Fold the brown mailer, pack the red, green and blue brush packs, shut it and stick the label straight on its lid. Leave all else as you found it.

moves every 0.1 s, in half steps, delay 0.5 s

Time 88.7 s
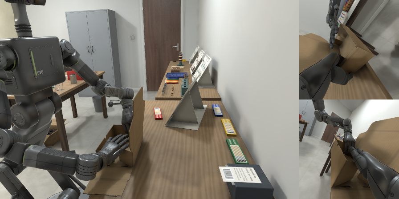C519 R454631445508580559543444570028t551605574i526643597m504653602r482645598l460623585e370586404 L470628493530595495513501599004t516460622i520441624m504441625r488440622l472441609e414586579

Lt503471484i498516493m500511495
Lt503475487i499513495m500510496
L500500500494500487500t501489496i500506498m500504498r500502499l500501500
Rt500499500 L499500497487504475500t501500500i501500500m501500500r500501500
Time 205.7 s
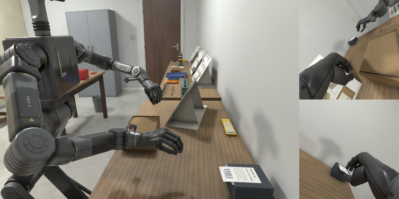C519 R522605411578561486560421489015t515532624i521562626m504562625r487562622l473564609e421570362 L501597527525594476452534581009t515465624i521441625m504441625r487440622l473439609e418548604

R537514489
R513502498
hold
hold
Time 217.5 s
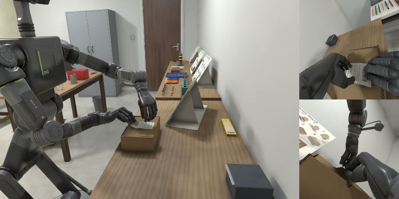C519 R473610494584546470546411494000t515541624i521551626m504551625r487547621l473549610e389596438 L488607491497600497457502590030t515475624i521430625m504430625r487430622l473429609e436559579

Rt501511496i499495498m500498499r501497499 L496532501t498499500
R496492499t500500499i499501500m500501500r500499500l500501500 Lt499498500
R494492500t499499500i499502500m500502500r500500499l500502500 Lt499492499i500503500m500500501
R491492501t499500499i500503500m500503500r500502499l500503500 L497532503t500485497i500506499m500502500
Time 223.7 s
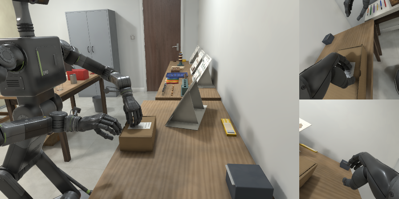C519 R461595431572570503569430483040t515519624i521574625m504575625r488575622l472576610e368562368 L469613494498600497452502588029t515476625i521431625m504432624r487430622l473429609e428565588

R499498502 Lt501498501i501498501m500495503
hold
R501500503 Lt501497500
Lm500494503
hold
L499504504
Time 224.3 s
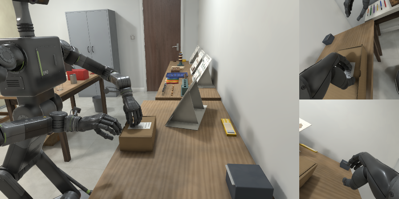C519 R461594431572570503569430483040t515519624i521574625m504575625r488575622l472576610e368562368 L469613493499600496452503588030t515477624i521432625m504433624r487430622l473429609e428565588

L499486504
L503460516499496504500t500505500i500495500m500489502r500495500l500495500e505476516
L512432540495488503500t500512500i500490499m500487499r500489500l500489500e498462539
L518426567492484504500t500513500i499489499m500491498r500488500
L524438588491482503500m500496498l500493500
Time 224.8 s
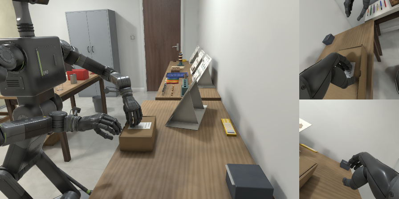C519 R460594431572570503569430483040t515519624i521574625m504575625r488575622l472576610e368562368 L469613493499600496452503588029t515476624i521431626m504432625r487430622l473429609e428565588

L528454600490480505500t500505500m500500499l500496500
L531468605490480505500
L533478604490482505500
L532486601492482504500
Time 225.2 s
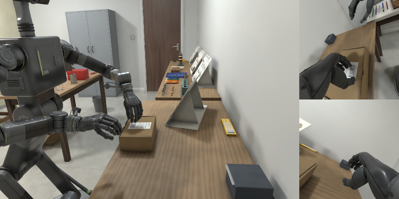C519 R461595431572570503569430483040t515519624i521574625m504575625r488575622l472576610e368562368 L470605497497600495449503586041t515479624i522425626m504421627r487425622l473423609e428560592

L531492599492482504500
L530496590492484504500
L524498580492486504500
L521498570495486503500
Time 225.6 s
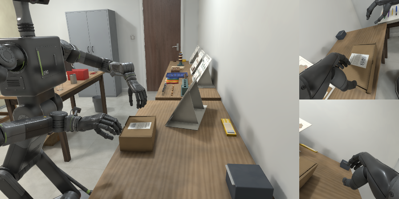C519 R461595431572570503569430483040t515519624i521574625m504575625r488575622l472576610e368562368 L476595517496599488437507577056t515489624i521418625m504417625r487417622l473415609e420552607

L515500549497490501500
L508500521
hold
hold
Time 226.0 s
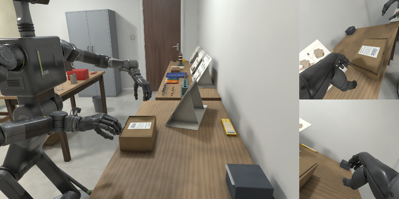C519 R461595431572570503569430483040t515519624i521574625m504575625r488575622l472576610e368562368 L482593537495598481428510568056t515489624i521418625m504417625r487417622l473415609e411546616

hold
L499498497
hold
hold
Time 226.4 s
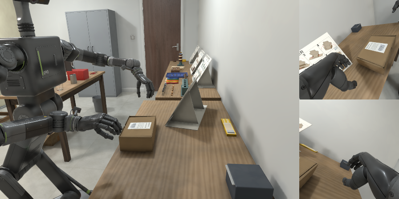C519 R461594431572570503569430483040t515519624i521574625m504575625r488575622l472576610e368562368 L486593548495597478423510563056t515489624i521418625m504417625r487417622l473415609e407544619

hold
hold
hold
hold
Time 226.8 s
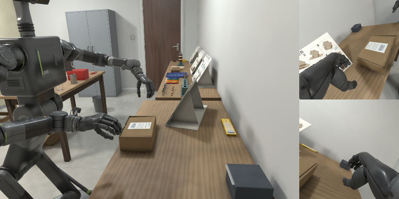C519 R461595431572570503569430483040t515519624i521574625m504575625r488575622l472576610e368562368 L486593548495597478423510563056t515489624i521418625m504417625r487417622l473415609e407544619

hold
hold
hold
hold
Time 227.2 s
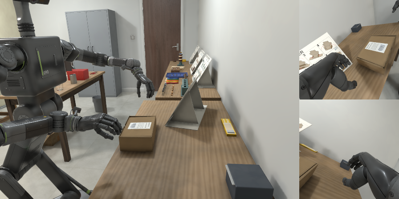C519 R461595431572570503569430483040t515519624i521574625m504575625r488575622l472576610e368562368 L486593548495597478423510563056t515489624i521418625m504417625r487417622l473415609e407544619

hold
hold
hold
hold
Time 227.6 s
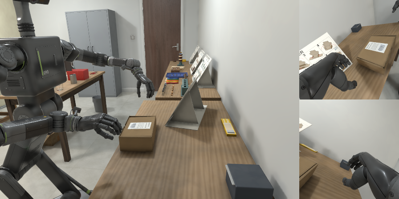C519 R461595431572570503569430483040t515519624i521574625m504575625r488575622l472576610e368562368 L486593548495597478423510563056t515489624i521418625m504417625r487417622l473415609e407544619

done
